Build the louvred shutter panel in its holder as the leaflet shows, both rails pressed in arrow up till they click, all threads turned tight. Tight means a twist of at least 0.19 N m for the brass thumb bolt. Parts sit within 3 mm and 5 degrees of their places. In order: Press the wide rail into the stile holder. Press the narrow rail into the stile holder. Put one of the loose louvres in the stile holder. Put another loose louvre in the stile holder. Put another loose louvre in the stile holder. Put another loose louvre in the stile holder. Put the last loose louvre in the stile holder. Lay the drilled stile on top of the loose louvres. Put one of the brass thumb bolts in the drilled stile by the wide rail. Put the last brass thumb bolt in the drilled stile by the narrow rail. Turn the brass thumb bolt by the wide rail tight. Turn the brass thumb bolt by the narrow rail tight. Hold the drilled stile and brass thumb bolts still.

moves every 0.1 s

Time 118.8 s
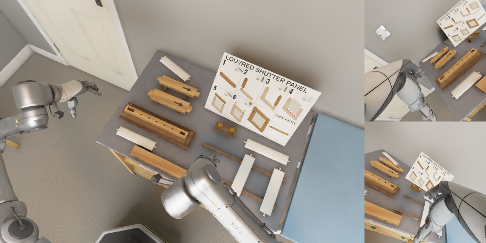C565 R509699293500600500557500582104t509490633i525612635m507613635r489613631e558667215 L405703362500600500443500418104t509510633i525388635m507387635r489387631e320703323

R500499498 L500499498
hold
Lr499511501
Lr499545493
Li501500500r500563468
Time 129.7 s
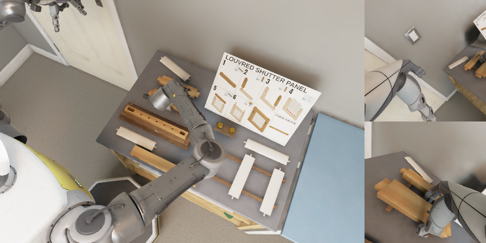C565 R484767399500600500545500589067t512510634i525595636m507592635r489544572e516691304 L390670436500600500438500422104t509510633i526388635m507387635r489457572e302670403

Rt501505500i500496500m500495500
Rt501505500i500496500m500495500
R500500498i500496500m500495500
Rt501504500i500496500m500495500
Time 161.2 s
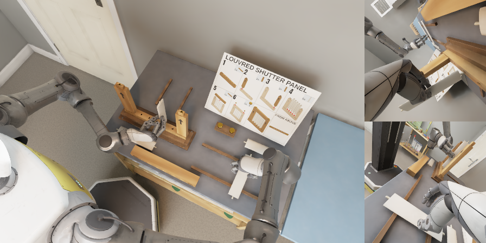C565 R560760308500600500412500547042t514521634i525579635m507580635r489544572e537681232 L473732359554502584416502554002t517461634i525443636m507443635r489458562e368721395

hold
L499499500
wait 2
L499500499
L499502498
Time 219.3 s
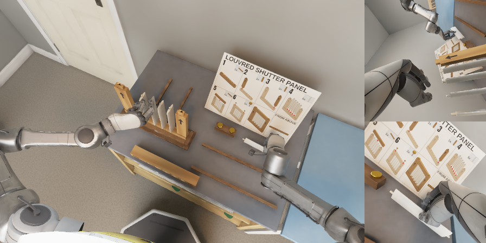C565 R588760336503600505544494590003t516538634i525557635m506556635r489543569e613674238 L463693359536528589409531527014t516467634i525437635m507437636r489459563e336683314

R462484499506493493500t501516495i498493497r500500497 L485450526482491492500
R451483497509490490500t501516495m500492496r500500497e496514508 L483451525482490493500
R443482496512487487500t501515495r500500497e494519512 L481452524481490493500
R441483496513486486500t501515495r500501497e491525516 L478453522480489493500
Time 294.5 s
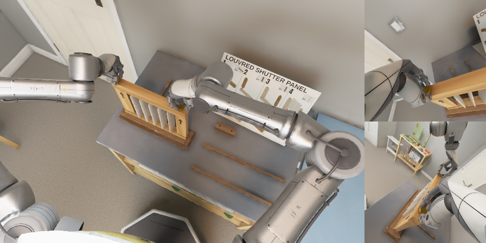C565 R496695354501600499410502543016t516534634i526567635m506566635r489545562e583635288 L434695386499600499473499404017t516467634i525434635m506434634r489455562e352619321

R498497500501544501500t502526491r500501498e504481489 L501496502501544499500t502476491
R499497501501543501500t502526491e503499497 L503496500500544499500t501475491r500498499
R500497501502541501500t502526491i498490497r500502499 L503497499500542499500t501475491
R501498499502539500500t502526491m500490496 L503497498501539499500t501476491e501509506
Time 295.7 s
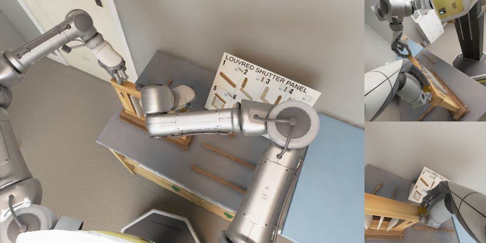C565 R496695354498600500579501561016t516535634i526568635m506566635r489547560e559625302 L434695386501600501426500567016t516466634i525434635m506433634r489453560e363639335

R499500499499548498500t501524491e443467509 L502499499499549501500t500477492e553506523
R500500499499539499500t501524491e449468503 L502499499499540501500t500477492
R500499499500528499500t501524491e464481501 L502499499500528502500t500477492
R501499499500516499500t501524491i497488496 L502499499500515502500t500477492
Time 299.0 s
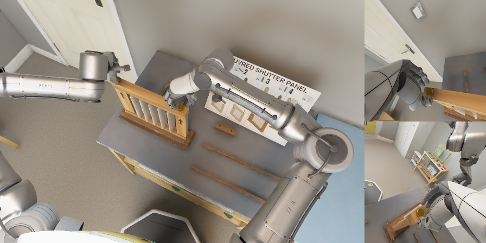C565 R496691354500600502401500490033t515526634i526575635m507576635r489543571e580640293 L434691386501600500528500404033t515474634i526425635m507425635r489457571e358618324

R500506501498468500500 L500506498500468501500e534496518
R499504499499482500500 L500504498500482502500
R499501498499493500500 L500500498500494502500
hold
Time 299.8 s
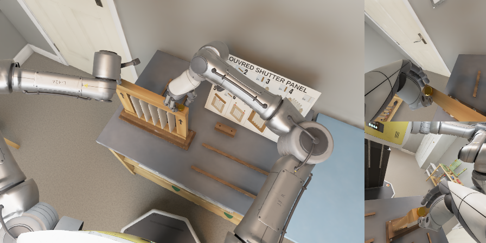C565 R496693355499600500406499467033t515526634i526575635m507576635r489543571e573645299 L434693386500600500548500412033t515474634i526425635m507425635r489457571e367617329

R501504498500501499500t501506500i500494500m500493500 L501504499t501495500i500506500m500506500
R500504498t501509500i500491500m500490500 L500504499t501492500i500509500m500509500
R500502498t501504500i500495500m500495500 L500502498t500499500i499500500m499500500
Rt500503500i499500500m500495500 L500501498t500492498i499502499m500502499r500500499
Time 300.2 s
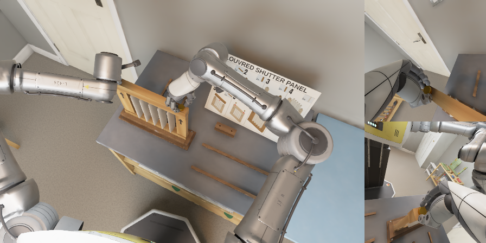C565 R496694354500600500405500467020t516532634i526568636m507568636r489543571e573646299 L434695386500600500548500412023t515469634i525430635m507430635r489457571e367618329

R501501499t500507498i499496499m500496498 Lt501484495i499505498m500505497r500500497
Rt501517494i498491497m500492496r500500497 L500500499500501500500t501483495i499508498m500507497
R500501499500501500500t502522492i498488496m499490495 Lt501483494i499507498m499507497r500500497
R500500498500503500500t502524491i498488496m499489495r500500497 L500499499500502500500t501481494i499508498m499508497r500500497
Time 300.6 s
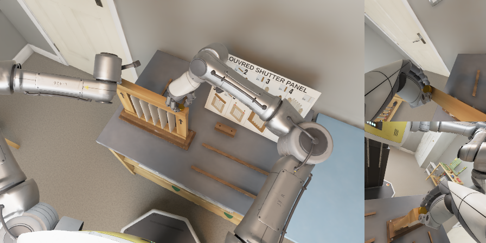C565 R496695355500600500405500469017t516534634i525567635m506566635r489543568e574646299 L434695386500600500547500412017t516466633i525432634m506432634r489457568e367618329

R500500498501505500500t502523492m499490496r500500497 L500499499500505500500t501480493r500500497
R499499498501512500500t502523492r500500497 L500499499500512500500t502479493i499510497m500509497r500500497
R499499497500521500500t502523492r500500497e513490488 L499498499500521500500t502478493r500499497
R498498496500534500500t502523491r500501497 L499498500500534499500t501479493r500499497e472506486
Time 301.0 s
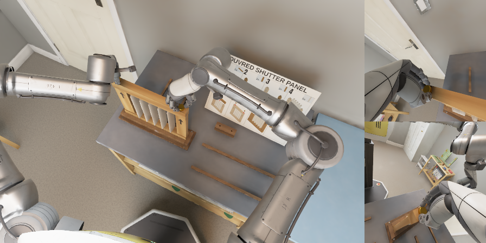C565 R496695354501600500400501493016t516534634i526567635m506565634r489544565e577644295 L434695386499600499524500403017t516466633i525433634m506433634r489456564e362619327

R497498496500544500500t502523491r500501497 L499497501500544499500t502478493r500499497
R497498497501546501500t501524491m500492496r500501497 L500497501501546499500t502477492r500499498
R498497498501545501500t501524492r500501498 L501497502501545499500t502477492
R498497499501544501500t501524492e504484489 L502496502501544499500t502477491r500498499e487500489
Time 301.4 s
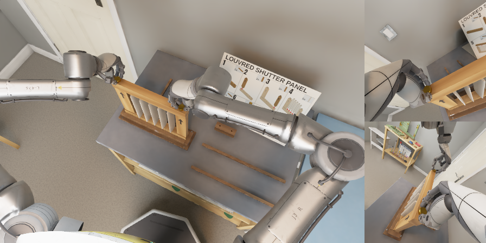C565 R496695354502600499418502558016t516533634i525566635m506565634r489545561e584631286 L434695386499600499458499409017t516467634i525434634m506434634r489455561e349622320

R499497501501543501500t501524492r500502499 L503497500500543499500t502476491
R500497501502541501500t501525491i499490497m500492497 L503497499500542499500t502476491
R500497499502539501500t501525491 L503497498500540498500t502477492
R500498498501539501500t501525491 L503498496500539499500t501477492e500521511
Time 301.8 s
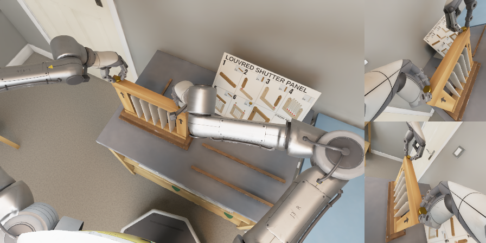C565 R497695355500600499466501594016t516534634i526566635m506565635r489547560e583631286 L434695386499600500413499451017t516466633i525433634m506434634r489453560e348621318

R500498497501542500500t501524491 L502498496500542499500t501477492e504532519
R499499497501547499500t501524491 L502498496500547499500t501477492
R499499497500549499500t501523491i497489496 L502499497499549499500t501477492
R499499497500549500500t500523491 L502499499499549500500t501477492
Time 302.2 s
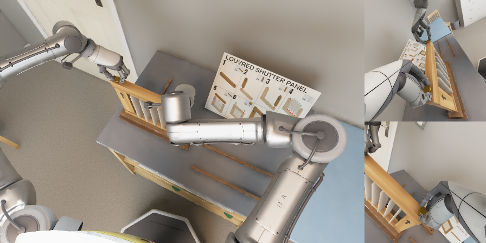C565 R496695354499600499535501594016t516534633i526567635m506566635r489547560e573629295 L434695386500600501402499518017t516466633i525433634m506434634r489453560e351633326

R499499498500549499500t500523492e455492525 L502499500499550500500t501477492e541520531
R499499498500549499500t500522492e452490522 L502499499499550500500t501478492
R498499498500549499500t500522492e447477516 L502499499499549501500t501478492
R499500499499548499500t500522492e443465509 L502499499499548501500t501478492e553508524
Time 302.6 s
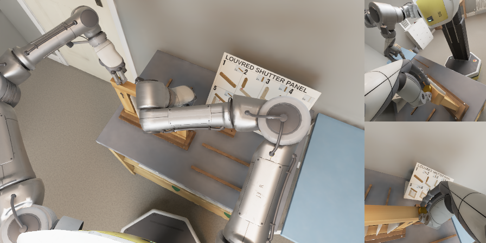C565 R496695354499600500589501546016t516535633i526568635m506566635r489547560e554622303 L434695386501600501440500580016t516465633i525432635m506433634r489453560e368640337

R499500499499539499500t500522492e449467503 L502499499499540501500t501478492
R500500499500528499500t500522492e460476500 L502500499500528501500t501479492
R501500500500516499500t499522492i498487496 L502499498500516501500t501479493i498511497
Rt499522492 L501499498t501479493
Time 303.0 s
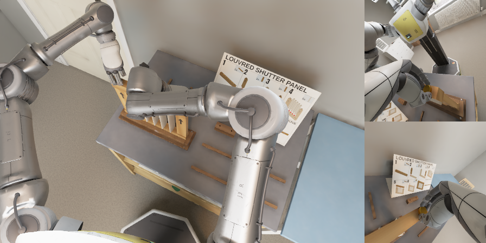C565 R496695354500600500599500513016t516535633i526567635m506566635r489547560e538611303 L434695386501600500471500596017t516465633i525432635m506433634r489453560e380641342

Rt499522492 Lt501479493
R500500499t499522492 Lt501478492
Rt499518494i498490497m500493497 L501500498500500501500t500482494i499508497m500507497
Rt499507498i499496499m500497499 Lt500493498i500503499m500503499
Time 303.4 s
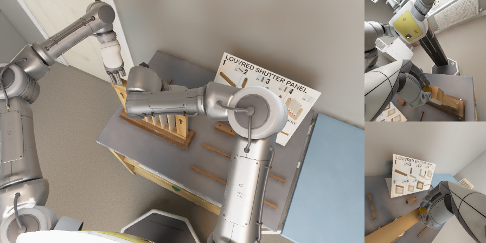C565 R496695354500600500599500512016t516535633i526567635m506566635r489547560e537611303 L434695386500600500471500596017t516465633i525432635m506433634r489453560e380641342

R501499499t500499500i500501500m500501500 L501499499t500501500i500499500m500499500
hold
R501499499500499501500i500501500m500501500 L501499499500499500500t500501500m500499500
R500497499500497500500t500499500m500501500 L501497498500497500500i500499500
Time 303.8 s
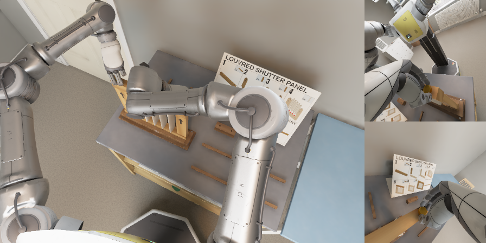C565 R496695354500600500599500513020t516533634i526569636m506568635r489547560e538611303 L434695386500600500470500595021t516468634i525431635m506431634r489453560e380641342

R500495498500494500500t500498500i500502500m500502500 L501494498501493500500t500502500i500497500m500497500
R500492497500484500500t499494500i500506500m500507500r500499503e509494494 L500491498501483500500t499506500i500494500m500494500r500501503e491494496
R500490496500472500500m501508500r500498506e519492490 L500490497500472500500i500495500r500502506e481491492
R501492496500460500500m501505500r500497507e532496488 L501492496500460500500r500503507e469491486
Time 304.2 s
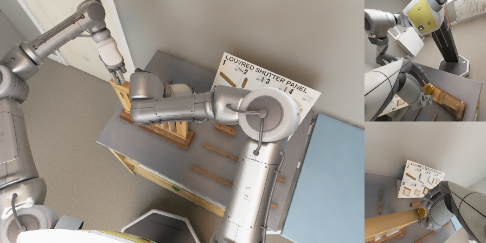C565 R496692354500600500593500536030t515528634i526574636m506574635r489546563e542608300 L434692386499600500448500585031t515472634i525425635m506426634r489454563e374638340

R501495497500451501500r500498507e544502485 L501494496500451499500m501499501r500502507e459490480
R503497498500447501500e551508482 L502496497501447499500e456488475
R503498499501446501500r500500503 L503497497501446499500r500500503e459485472
R503499501501447501500t500500501 L502498497501446499500
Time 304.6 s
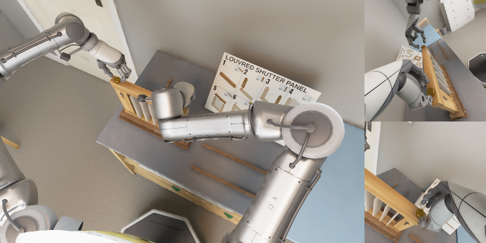C565 R496691354501600500532500595033t515526634i526576636m507576635r489544571e562610293 L435691385498600500401498515033t515474634i525424635m507425635r489456571e356632329

R503499502500447501500e547519479 L502498497501447499500e473478472
R501498502500452502500 L502498498501452498500e484474476
R500497502500457502500 L502498499502457498500
R499498502500460502500 L500498500501460499500
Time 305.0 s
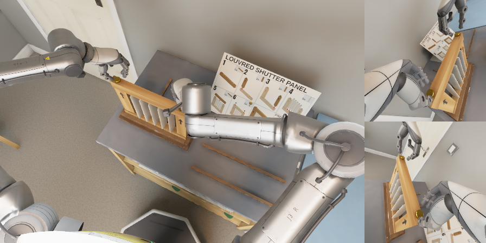C565 R496690355502600499462501593033t515527634i526576636m507576635r489544571e577615285 L435691385499600499415499447033t515474634i525424635m507425635r489456571e348622318

R498499499500461502500e508500492 L499498501501462499500
R498500496500462501500 L498499502502462499500
R499499496500463501500e505512503 L498499501502461500500
R500499496500462501500e512539512 L498500499501461500500
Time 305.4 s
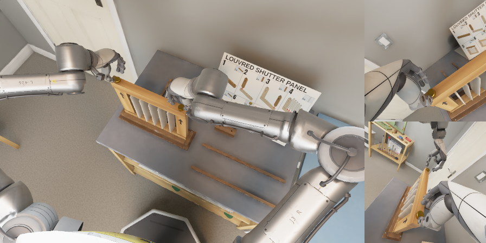C565 R495690354502600500418501557033t515527634i526576636m507576635r489544571e579617283 L434690386500600500458500409033t515474634i525424635m507425635r489456571e348619317

R502500497500461501500e512559519 L500500498501460500500
R504501499499456501500 L501501497500456500500
R504502501498451501500 L501501497500451501500
R501503501498455501500 L501503497501455501500
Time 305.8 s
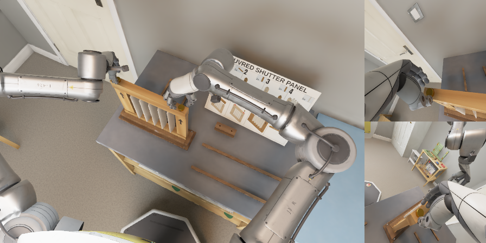C565 R496691354501600501400501502033t515527634i526576636m507576635r489544571e580638292 L434691386501600499516499401033t515474634i525424635m507425635r489456571e358617324

R500506500499464500500 L501506498501465502500
R500505499499479500500 L500505498500479502500
R500501498499492500500
hold
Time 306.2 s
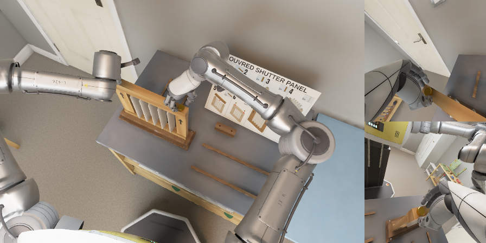C565 R496693355499600501406500467033t515527634i526576636m507576635r489544571e574644298 L434693386501600500549500413033t515474634i525424635m507425635r489456571e367617329

hold
hold
hold
R500503499t501503500i500496500m500498501 L500502499t500499501i500501501m500503500e504498501
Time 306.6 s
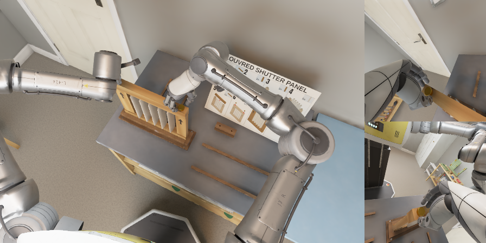C565 R496693355500600500406500467033t515527634i526576636m507576635r489544571e573644298 L434693386500600500548500413033t515474634i525424635m507425635r489456571e367617329

R500505498t501506500i500493500m500495500 L500504499t501496501i500505501m500506500e504500502
R500504498m500491500 L501503498t501492500i500508500
R501502499500501500500t501505500i500494500m500494500 L501502498t501495500m500505500
Rt501505500i499494500m500495500 L500501499t501495500i500507500m500505500
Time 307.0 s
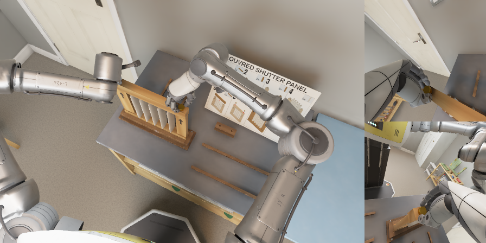C565 R496695355500600500405500468021t515532635i526569636m507568636r489544571e574645299 L434695386500600500548500412021t515469634i525431636m507431636r489456571e368616329

Rt500504499i499497499m500498499 Lt500496499i500502499m499502499
R500500498t501513496i498492497m500494497r500500498 L500500499500501500500t501486496i499506498m499506497r500500498
R500500499500501500500t502522491i498488495m499490495r500500497 Lt502477491i498509496m499509495r500500497
R500500499500503500500t502524491r500500497 L500500499500502500500t502476491i498510496m500510495r500500497
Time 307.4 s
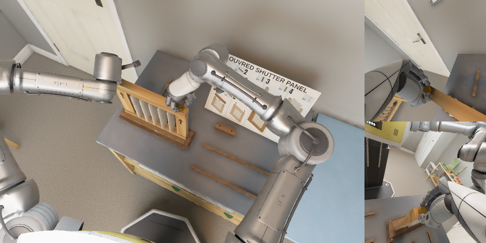C565 R496695355500600500405500469017t516534634i526568635m506566634r489544569e574645298 L434695386500600500547500412017t516466634i525434635m506433635r489456569e367617329

R500499498500505500500t502524491i498487496m500490496r500500497 L500500499500505500500t502476491i499511496m500512495r500500497
R500498497500512500500t502524492i498486496m500490496r500500497 L499499498500513500500t502476492r500500497
R499498497500521500500t502524492r500500497e513490488 L499498498500521500500t502476492r500500497
R498498496501534500500t502524492r500501497 L499498499500533500500t502476492m499511496r500499497
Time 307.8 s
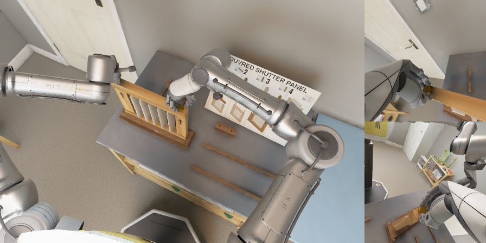C565 R496695354500600500400500493016t516534634i526567636m507566634r489544565e577643295 L434695386499600499524499403016t516466634i526435634m507433635r489456565e362618327

R498497496501543500500t502525491r500501497 L500497500500543499500t502476492r500499497e467509483
R498497497501545500500t502524491i497488496r500501497 L500497501501546499500t502476491r500499497
R498497498501544501500t502523492i497489496m500491497r500501497 L500496502501544499500t502475491r500499497
R498497499501543501500t502523492i498489496m500492497 L501496502500543499500t502475491i498509497e486501489
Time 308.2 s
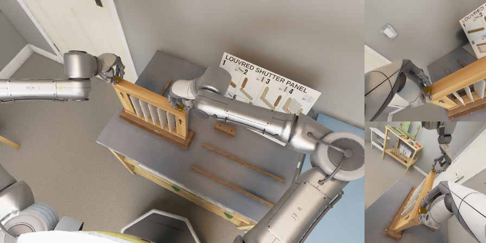C565 R496695354501600499418501557017t516534634i525567636m507566635r489545561e584630286 L434695386499600499459498409016t516467634i526436634m506434635r489455561e350621320

R500497500501542501500t502523492r500501499e501496497 L503497500501543498500t502475491r500499499e495496494
R500497501501541501500t501522492i498490496 L503497499501542498500t502475491
R500497500501539501500t501522493 L503497498500539499500t502475491e504503505
R501497498501539501500t501521493i498490497m500493497 L503498497500538499500t502475491e502520512
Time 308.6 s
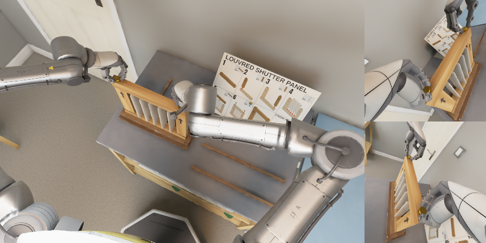C565 R497695355500600499465501594017t516534634i525567635m507566635r489546561e583630286 L435695386499600500414499449016t516467634i526436634m506434635r489454561e348621318

R500497497501542500500t501523492 L502498496500542500500t502475491e504533519
R499498497501546499500t501523492i498488496m499492496 L501498496500547500500t501475491e513531524
R499498497501548499500t501522492m499492496 L501498498499549499500t501475491e523526527
R499498497501549499500t501522492i498489496 L501499499499550499500t501475491
